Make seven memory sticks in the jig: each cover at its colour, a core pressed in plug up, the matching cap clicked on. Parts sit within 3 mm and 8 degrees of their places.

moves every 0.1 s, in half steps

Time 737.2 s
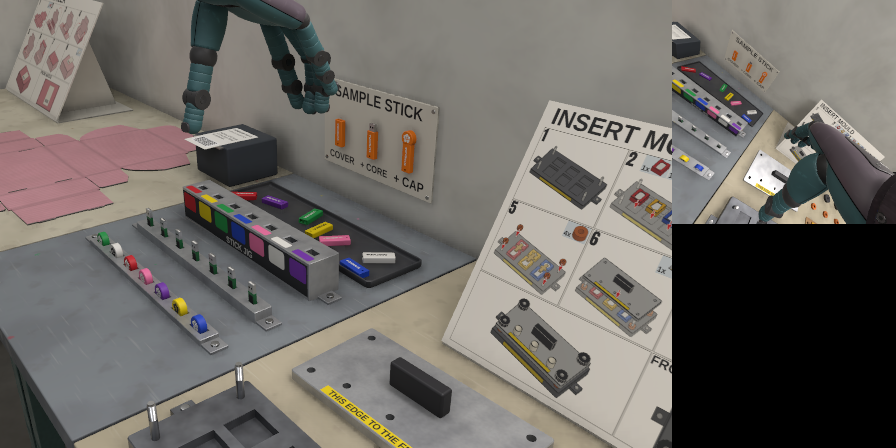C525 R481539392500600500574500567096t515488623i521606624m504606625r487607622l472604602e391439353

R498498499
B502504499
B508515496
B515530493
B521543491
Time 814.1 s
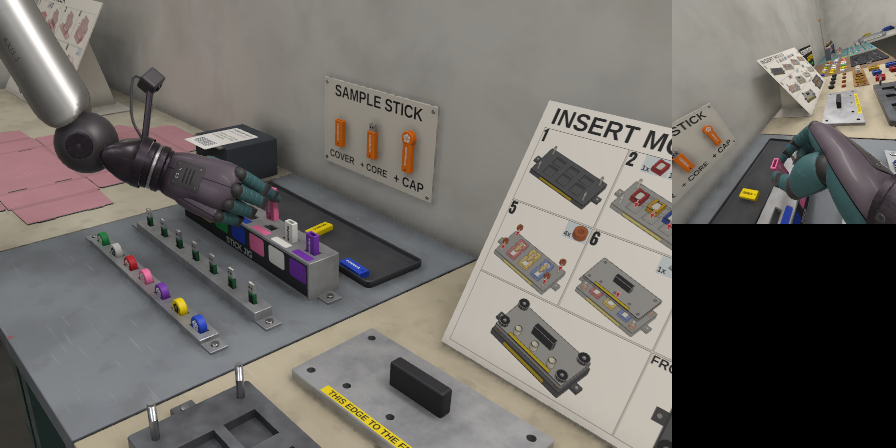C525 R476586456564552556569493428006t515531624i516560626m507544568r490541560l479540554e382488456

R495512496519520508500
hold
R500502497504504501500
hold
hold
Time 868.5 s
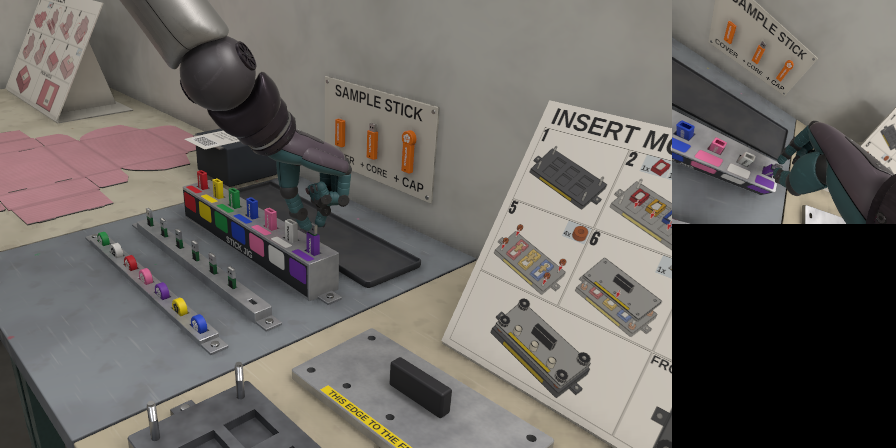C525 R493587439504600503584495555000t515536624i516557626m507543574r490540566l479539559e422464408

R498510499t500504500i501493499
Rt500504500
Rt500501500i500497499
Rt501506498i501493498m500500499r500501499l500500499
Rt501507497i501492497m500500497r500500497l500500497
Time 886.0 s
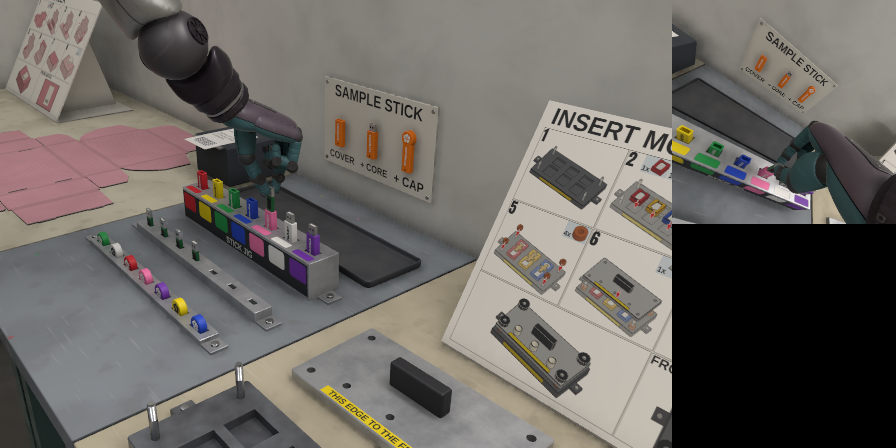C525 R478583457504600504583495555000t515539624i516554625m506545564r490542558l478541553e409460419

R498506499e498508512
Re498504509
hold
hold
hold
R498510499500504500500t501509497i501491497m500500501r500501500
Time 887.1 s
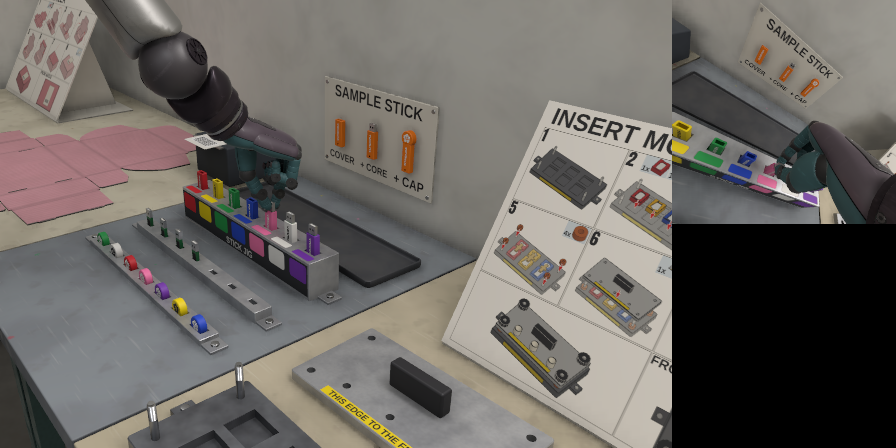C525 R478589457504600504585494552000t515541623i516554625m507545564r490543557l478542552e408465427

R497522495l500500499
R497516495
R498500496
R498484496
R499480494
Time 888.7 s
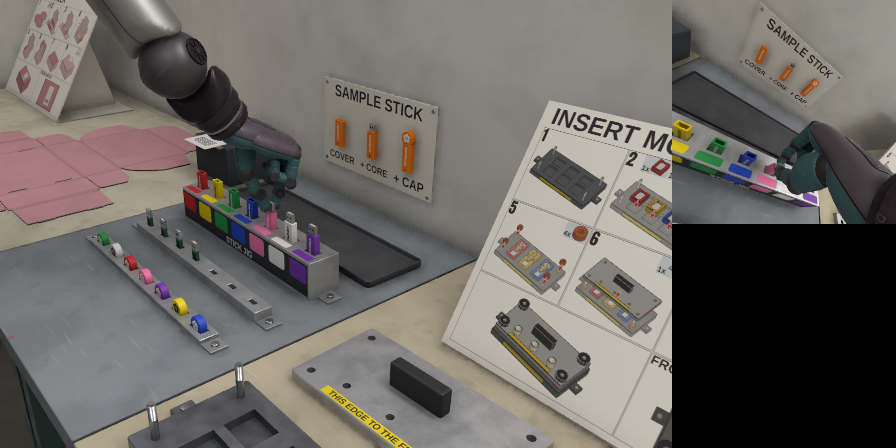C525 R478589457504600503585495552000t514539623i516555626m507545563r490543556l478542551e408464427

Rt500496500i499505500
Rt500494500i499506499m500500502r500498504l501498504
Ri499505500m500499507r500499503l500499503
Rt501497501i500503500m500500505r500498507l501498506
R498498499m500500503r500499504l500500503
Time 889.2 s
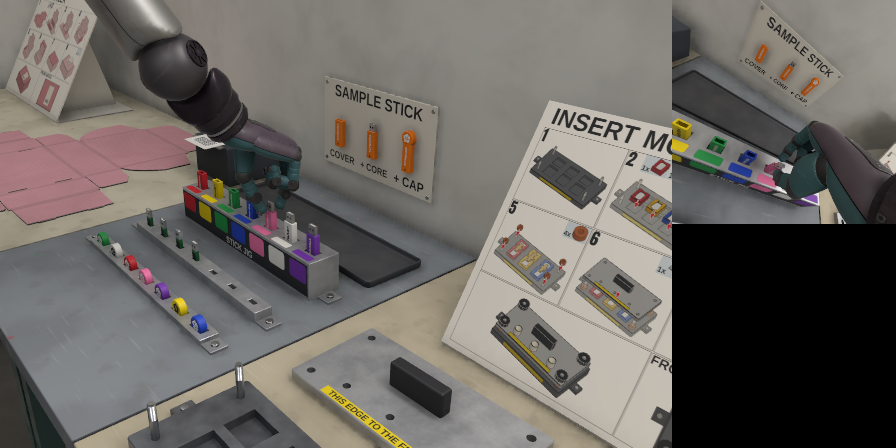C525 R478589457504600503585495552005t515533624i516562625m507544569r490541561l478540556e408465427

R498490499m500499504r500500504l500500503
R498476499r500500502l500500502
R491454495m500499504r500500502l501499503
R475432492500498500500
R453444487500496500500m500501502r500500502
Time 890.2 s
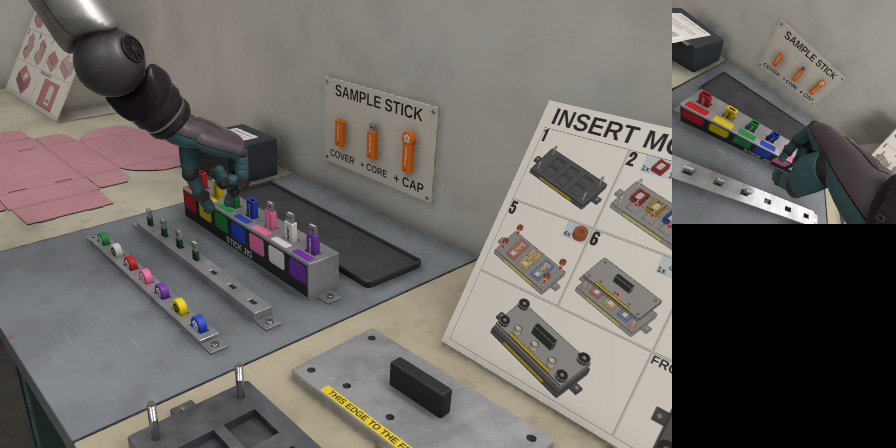C525 R461587454504600504584495555005t515533624i516562625m507544574r490540566l479539560e395460430

R437572482498496499500
R456550487
R478526492
R491510495
hold
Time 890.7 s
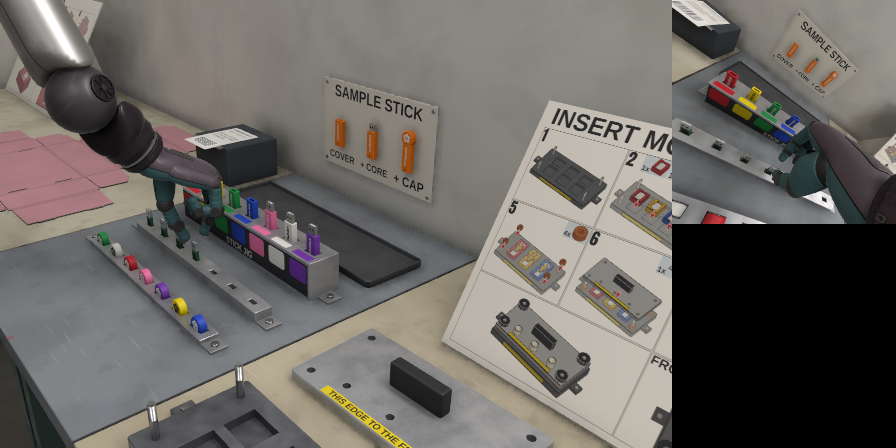C525 R452597451505600503583495556005t515533624i516562625m507544574r490540566l479539560e391468440

hold
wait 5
R500510497
R500520497t500505500i500496500
R498524499
R498518499t500505500i500496500
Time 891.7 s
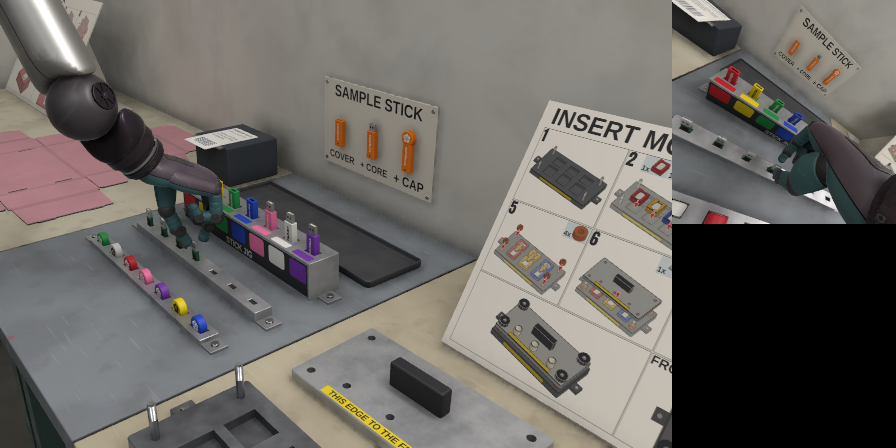C525 R452600451504600503583495556000t515536625i516559625m507544574r490540566l479539560e392471442

Rt500505500i501495500
R500504497t500505500
Rt500505500i501495500
Rt500503499i500497499l500500499
R500500497t501507497i501492497m500500497r500500498l500500498
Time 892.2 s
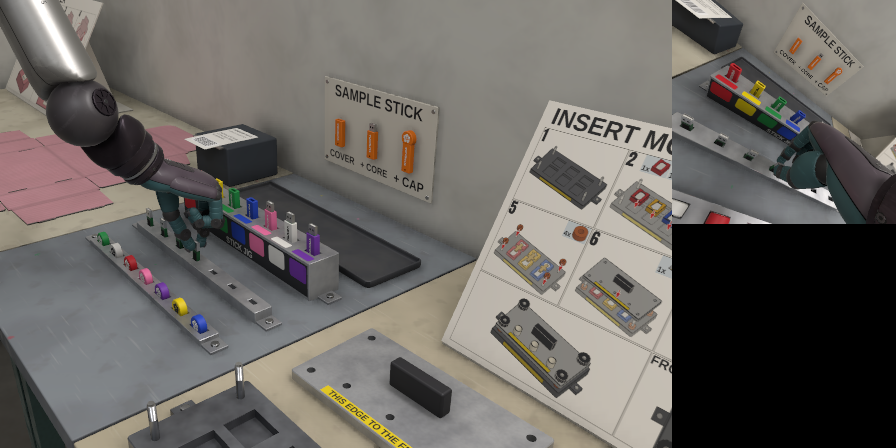C525 R452601451504600503583495556000t515540625i516556626m507544574r490540566l479539560e392472443

Rr500500497l501500497
R500490497t501509497i502491497m500500497
R500470497m500500497r500500497l501500497
R504440501m500500497r500500497
R511410506
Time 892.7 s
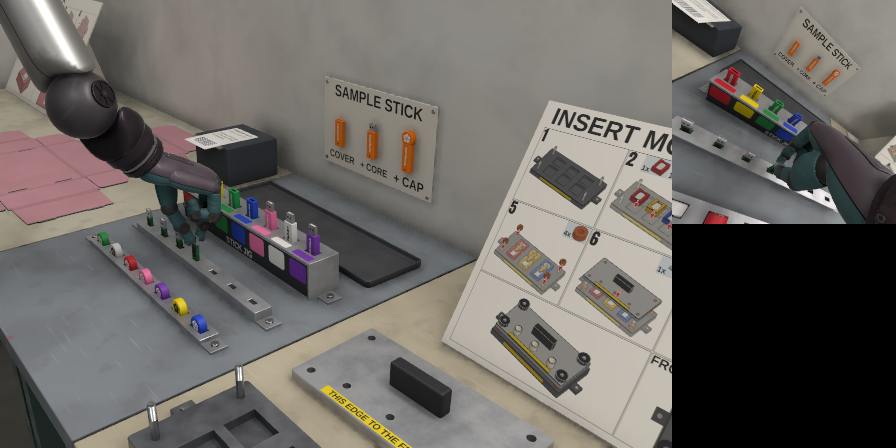C525 R452597452504600503583495556000t515540624i517555626m507544570r491540561l479539556e391468440

R527400520i500491497m500500497r500501497l500501498
R551406539
R572432557500502500500m500500497
R588462570m500500497r499501499l500501499
R580488563
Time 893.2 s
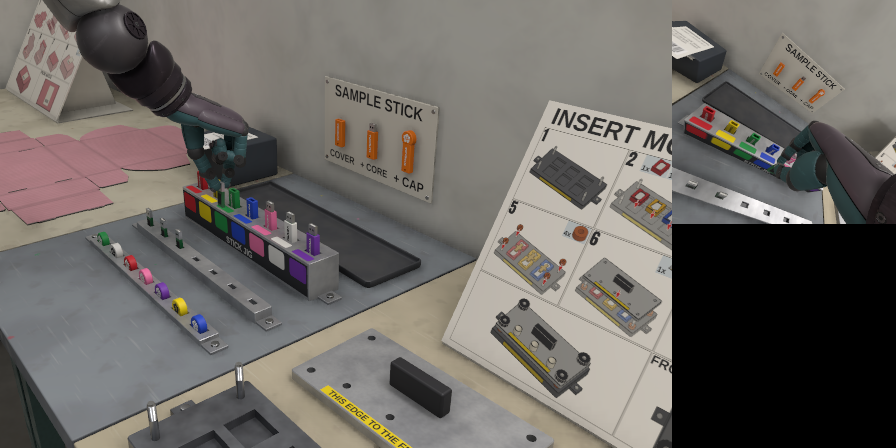C525 R462581460504600503583495555000t515540624i516555626m507544565r491541559l479540553e394457426

R557500544
R531502523
R512500507503500500500
hold
hold
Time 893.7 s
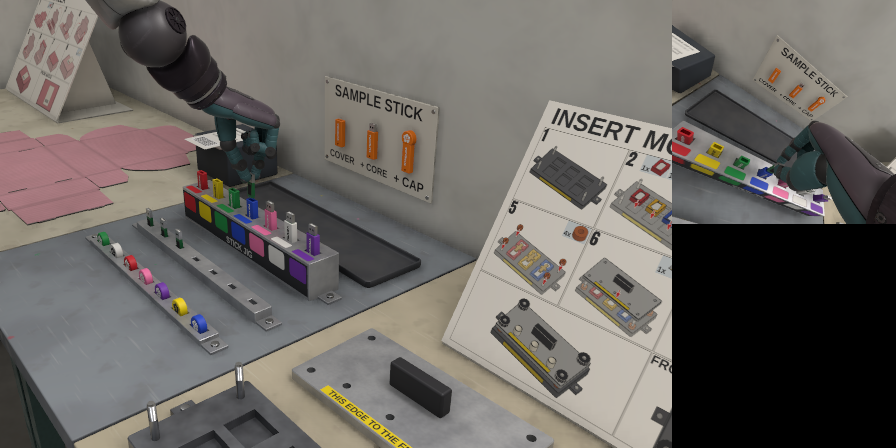C525 R470581466504600503583495555000t515540624i516555626m507544564r490541558l479541553e400459426

hold
hold
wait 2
R498502496503500497500
R498504496505500497500e485510524
R498506496505500497500e487512525
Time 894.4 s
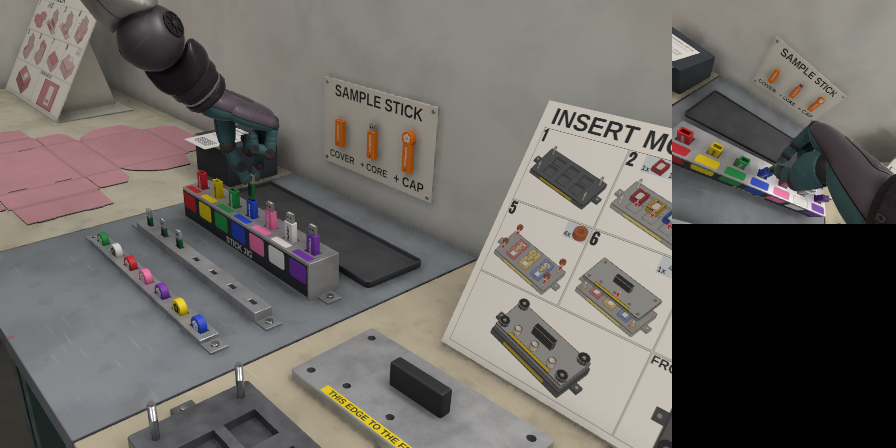C525 R470582466505600505583493555000t515540624i516555626m507544564r490541558l479541553e399460427

R500506497e492510519
R500508497e498510512
R500508497e501508508
Re502506507
hold
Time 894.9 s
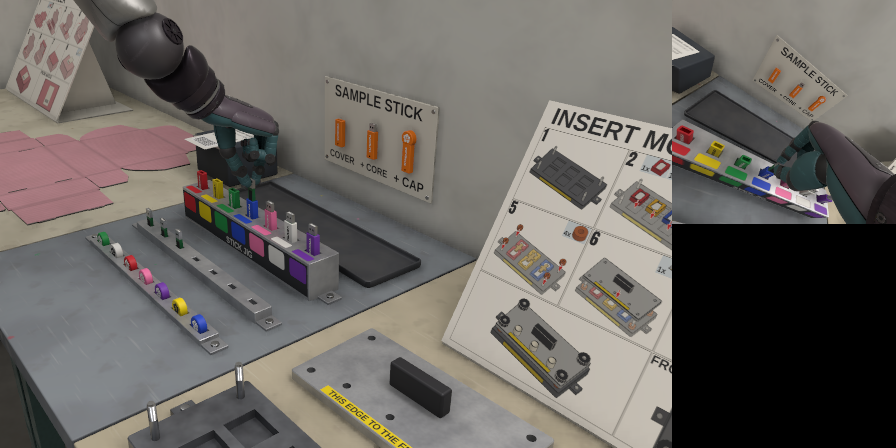C525 R470584466506600506583492555000t515540624i516555626m507544564r490541558l479541553e398462430

hold
R500500497
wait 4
R500498497
hold
hold
R500508497500504500500t502516494i503484494m500500501r500501500
R500520497500508500500t503525489i505475488
R500528497t504531485i506470484m500501500r500501499l500501499
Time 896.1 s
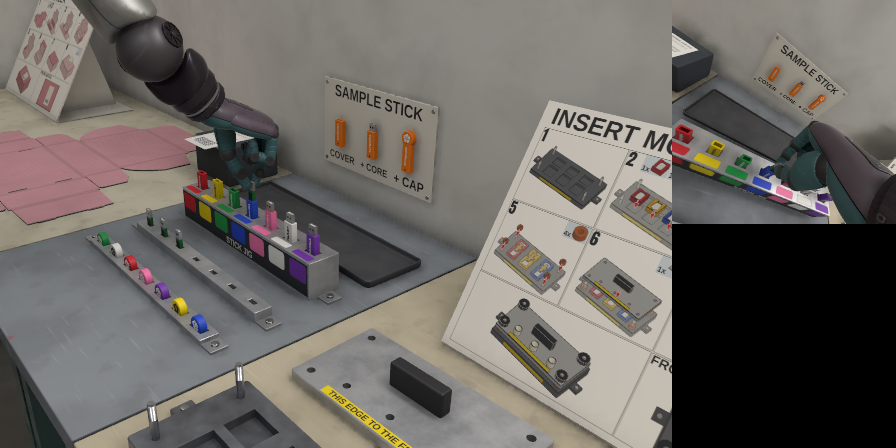C525 R470585466506600506584492554000t515541624i517554626m507544565r490542558l479541553e398463432

R500530497i506470484m500501499r500501498
R500528497m500501498l500501499
R498526496501502498500l500500499
R497522495
R497516495
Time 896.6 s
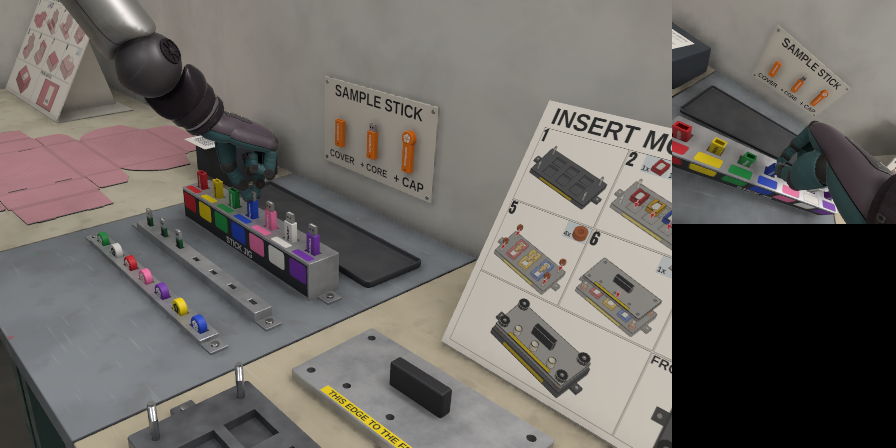C525 R470589466507600507585490552000t514542624i516554625m507545563r490543556l478542551e397467437

R499500494
R501482496
R501480496
hold
hold
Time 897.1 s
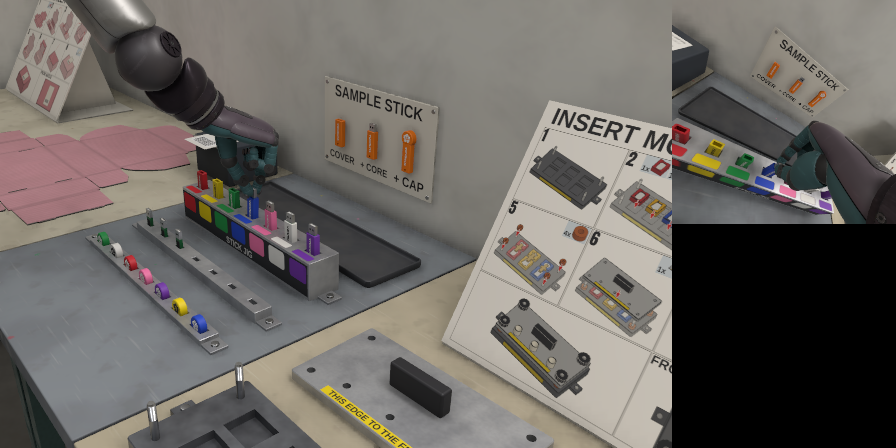C525 R470587466507600506585491551000t514541624i516554626m507545563r490543556l478542551e397465435

hold
hold
hold
R500506497
R500514497t503524490i504477489
R500516497t501508497i501492497
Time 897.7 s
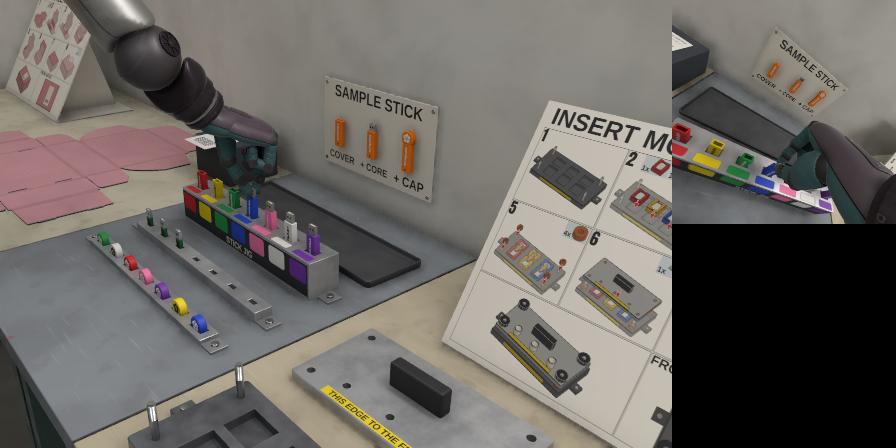C525 R470587466507600506585491551000t514541624i517554626m507545563r490543556l478542551e397465435

Rt500499500i500501500
Rt500497500i499503500
R500502497t500495500i499505500
Rt501492500i499506500m500498503r500499502l501498502
Rt501494500m500499503r500498506l501497503
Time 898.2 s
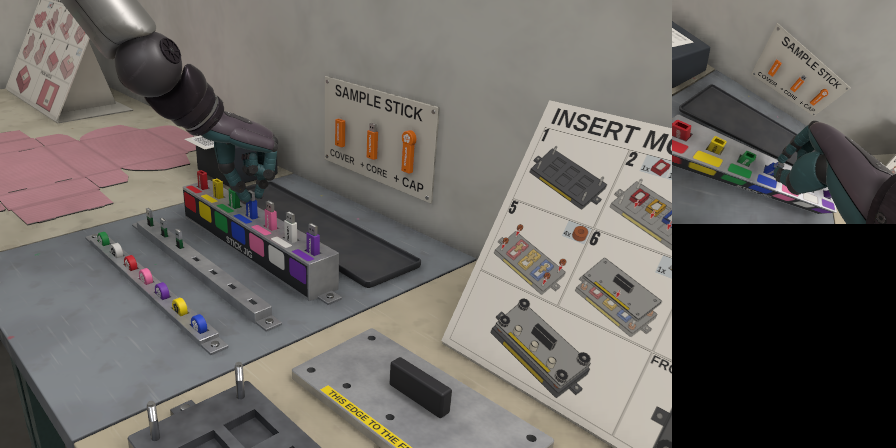C525 R470589466507600506585491551002t514536624i516559626m507545564r490542557l478541552e397467436

Ri500502500m500499507r500499505l501498505
Rm500500504r500499503
Rr500500502l500500503
R500490497m499500502r500500502
R500476497r500500502l500500502
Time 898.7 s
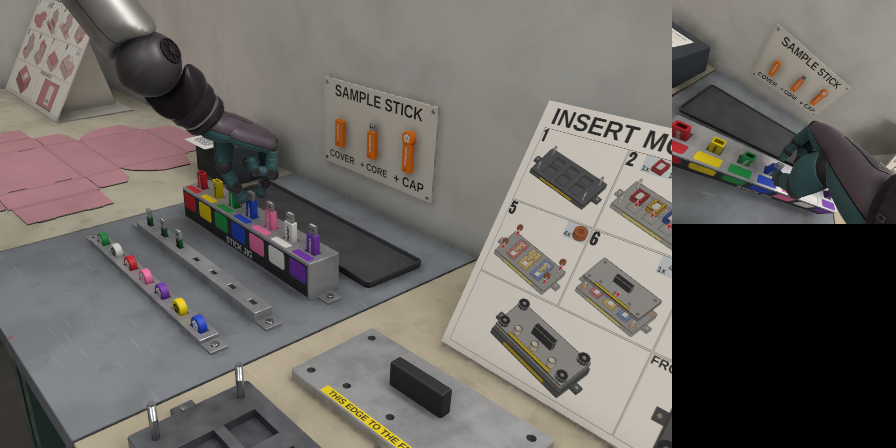C525 R470589466507600506585491551006t515532624i516562626m507544570r490541563l479539557e397466436

R495446496499498502500m500500502r500500502
R488412495m500500502r500500502l500500502
R465412489499496502500m500500502
R432450482497496500500m500500502r500499501
R408512479496496502500m500500502
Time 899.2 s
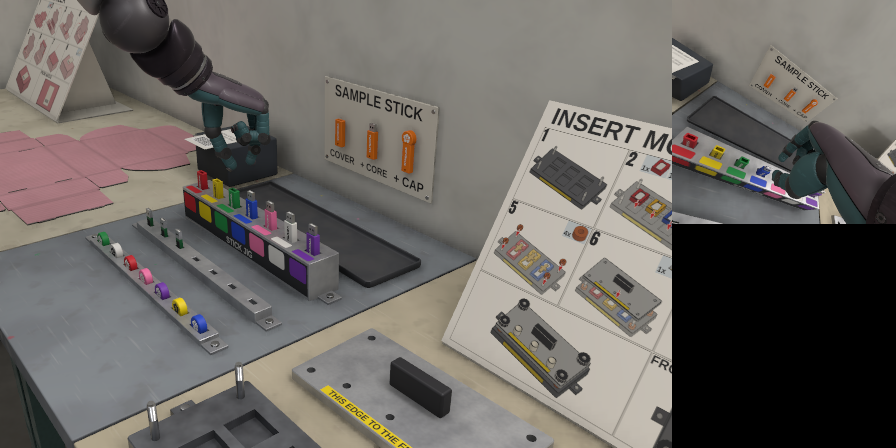C525 R465575465506600505584492553006t515532624i516562626m506544573r490541565l478539559e392455425

R403564479497496503500
R411594479497496503500
R420610478499496502500e454582602
R436596481497496500500
R456566487
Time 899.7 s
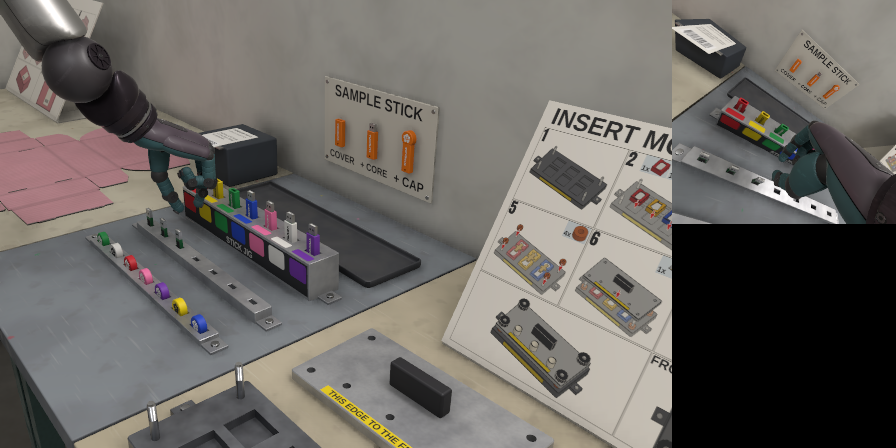C525 R447593461504600503583494556006t515532624i516562626m506544574r490540566l478539559e381466441

R478534492
hold
hold
hold
hold
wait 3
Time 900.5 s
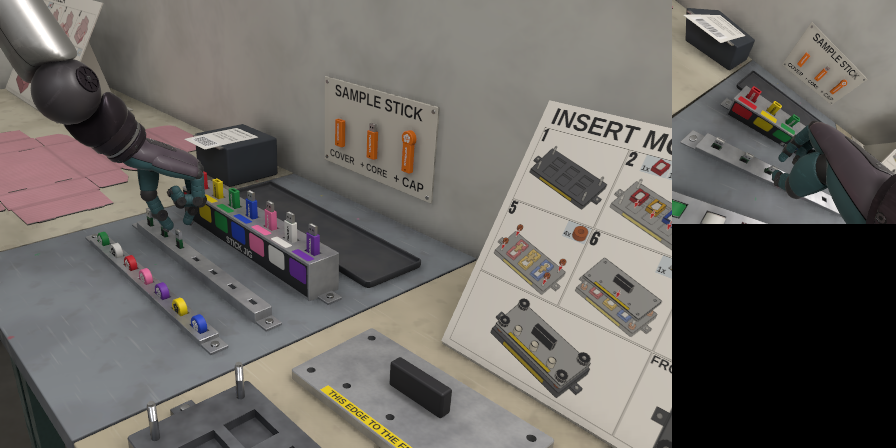C525 R444597461504600503583495556006t515532624i516562626m506544574r490540566l478539559e380470445

R500510497
R498520499t500505500i501494500
R498524499
R498518499t500505500i501494500
Rt500505500i500494500
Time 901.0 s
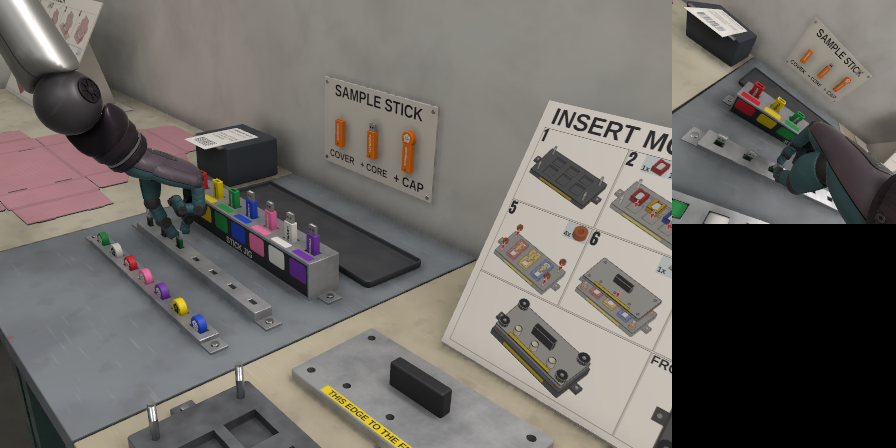C525 R444601461504600503583495556000t515537624i517556626m506544574r490540566l478539559e380473448

R500504497t500504500i500494499
Rt500501499i500497499
Rt500505498i501494498m500500499r500500499l501500499
Rt501508497i502492497m500500497r500500497l501500497
Ri501493497
R500488497m500500497r500500497l501500497
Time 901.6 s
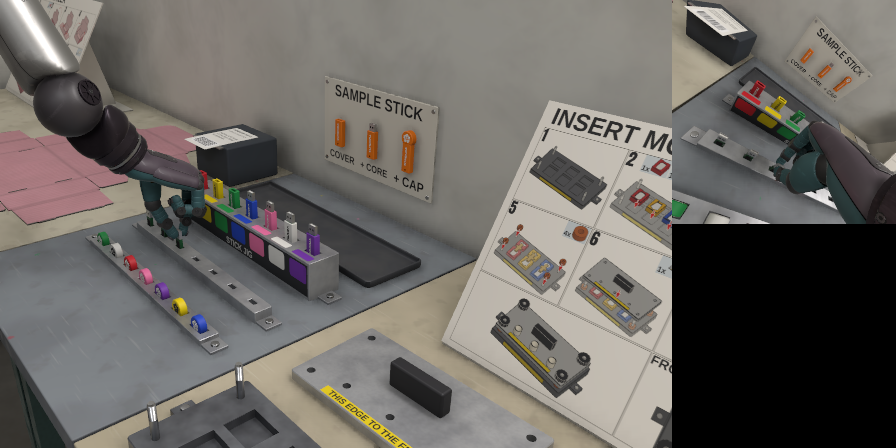C525 R444601461504600503583495556000t515538624i517553626m506544572r490540563l479539557e380474448

R500470497i501493498m500500497r500500497l501500497
R504440501m500500497
R512410507m500500497r500500497l500501498
R529398521502502501500
R551406539m500500497r499501498l500501499
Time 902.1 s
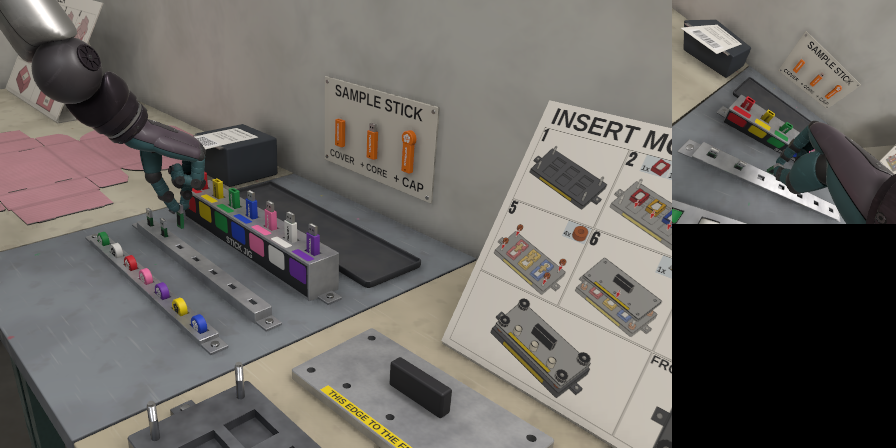C525 R446589462504600503583495556000t515538624i517554626m506544568r491540559l479540554e380463438

R574432558
R590464570
R583488563m500501499r500501499l500501499
R558500543
R529502521
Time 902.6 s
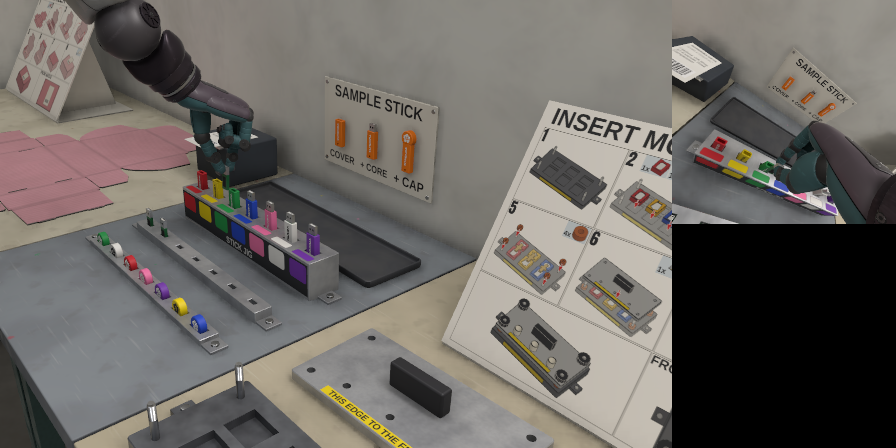C525 R461581474504600503583495555000t515538624i517554626m506544565r490541558l478541552e392460431

R511500506r500502499
R503500500
hold
hold
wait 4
R498502496504504495500
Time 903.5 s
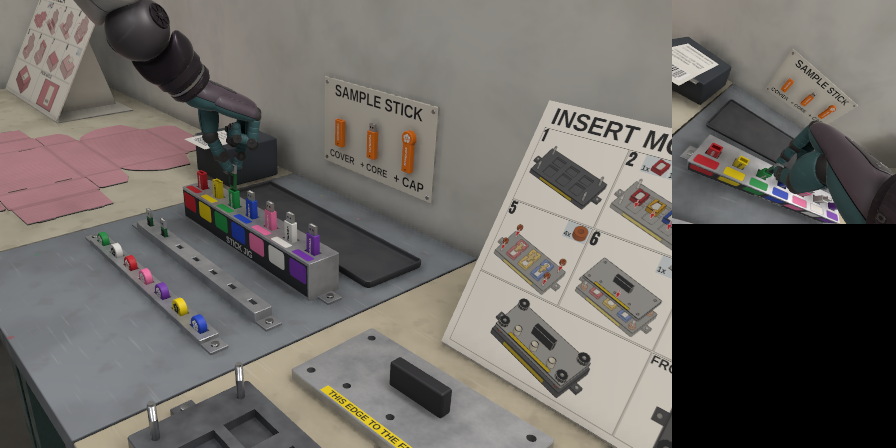C525 R463582476504600503583495555000t515538624i517554626m506545565r490543557l478541552e393461432

R498504496505504494500
R498506496505504494500
R498506496
R500506497
R500506497
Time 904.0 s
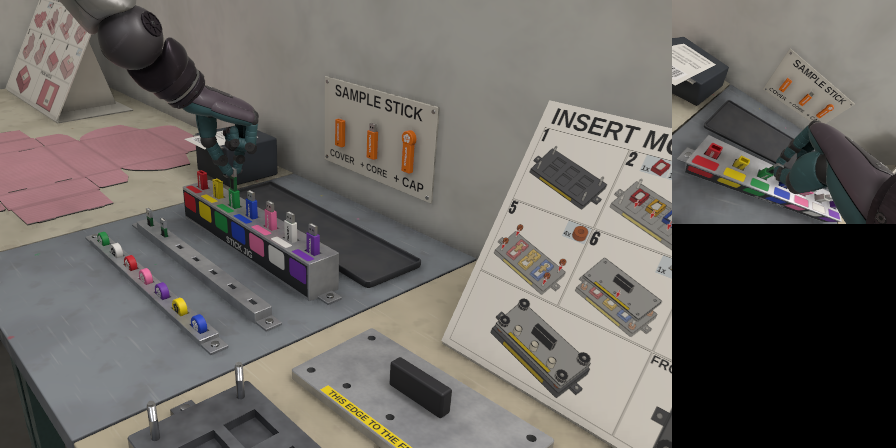C525 R463583475507600506584491553000t515538624i517554626m506545565r490543557l478541552e389463436

hold
R500502497
hold
R500500497
hold
hold
